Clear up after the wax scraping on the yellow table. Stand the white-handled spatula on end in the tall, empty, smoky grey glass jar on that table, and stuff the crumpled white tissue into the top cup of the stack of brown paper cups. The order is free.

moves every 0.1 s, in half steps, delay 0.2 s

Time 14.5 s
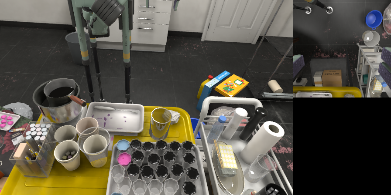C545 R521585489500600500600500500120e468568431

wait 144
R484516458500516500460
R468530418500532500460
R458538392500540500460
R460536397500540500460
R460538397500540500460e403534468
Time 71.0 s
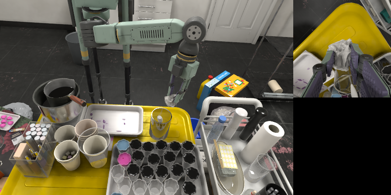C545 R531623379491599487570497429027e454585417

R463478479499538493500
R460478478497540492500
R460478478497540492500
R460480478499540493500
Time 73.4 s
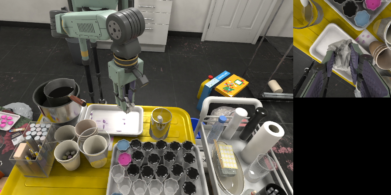C545 R487611357500600500419500441027e429580419

R491498496
hold
hold
hold
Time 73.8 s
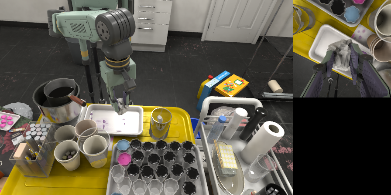C545 R484611356501600500413501450027e427580419

hold
hold
hold
hold
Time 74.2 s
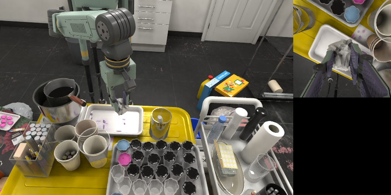C545 R484611356500600500414500450027e427580419

hold
hold
hold
hold
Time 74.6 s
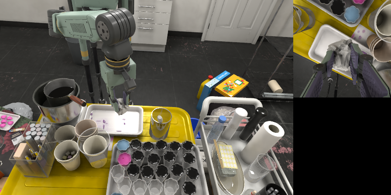C545 R484611356500600500414500450027e427580419

hold
hold
hold
hold
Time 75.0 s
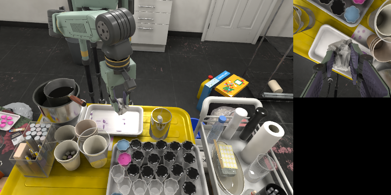C545 R484611356500600500414500450027e427580419

hold
hold
hold
hold
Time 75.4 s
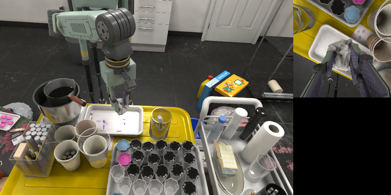C545 R484611356500600500414500450027e427580419

hold
hold
hold
hold
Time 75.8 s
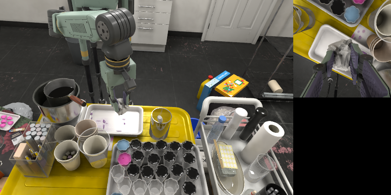C545 R484611356500600500414500450027e427580419

hold
hold
hold
hold
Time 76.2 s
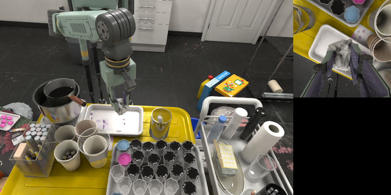C545 R484611356500600500414500450027e427580419

hold
hold
hold
hold
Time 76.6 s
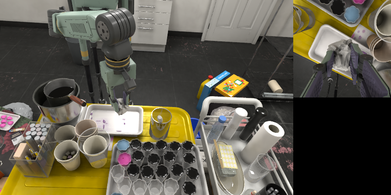C545 R484611356500600500414500450027e427580419

hold
hold
hold
hold
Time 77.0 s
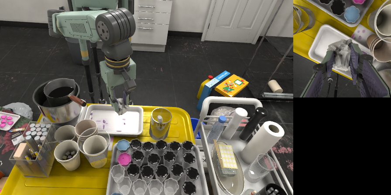C545 R484611356500600500414500450027e427580419

hold
hold
hold
hold
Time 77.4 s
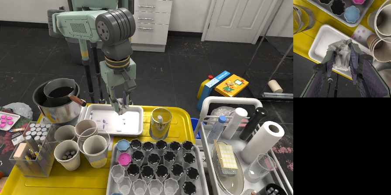C545 R484611356500600500414500450027e427580419

hold
R458504481
R418506464499502502500
R396510454
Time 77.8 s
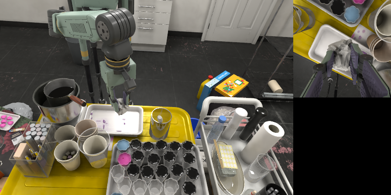C545 R482611355500600500414500449027e426580419

R409510458
R426512465
R436516472
R454530484
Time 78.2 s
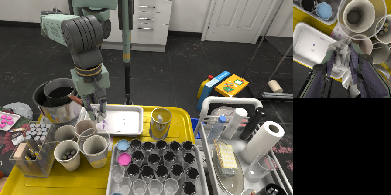C545 R463613346500600500413500450027e420582420

R477542498
R490552502
R497552501
R500546500
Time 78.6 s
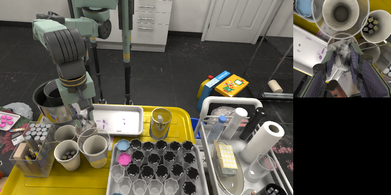C545 R457621344500600500413500450027e414585420

R500534500500500500540
R500518500500500500540
R502506501500500500540
R502500501500500500538
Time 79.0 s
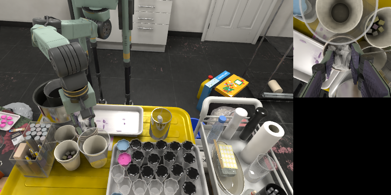C545 R456628344500600500413500450036e412589420

hold
hold
hold
hold
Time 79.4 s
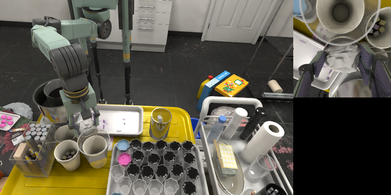C545 R457628344500600500413500450067e412589420

R500496500502500501500
R502482501505496502500
R504466502509494504500
R505454504513494506500
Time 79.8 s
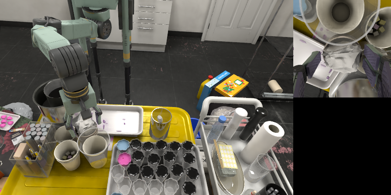C545 R457627345499600501414500450074e413588419

R504458506513494506500
R503474503
R502490501503498503500
hold
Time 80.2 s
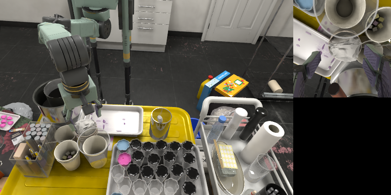C545 R458619345496600509416501446074e423585418

R500500500
hold
hold
hold
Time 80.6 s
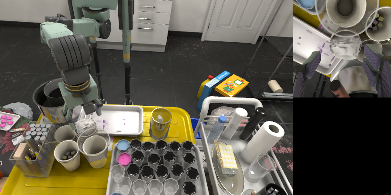C545 R458619345495599509416501446074e424585418

hold
hold
hold
hold
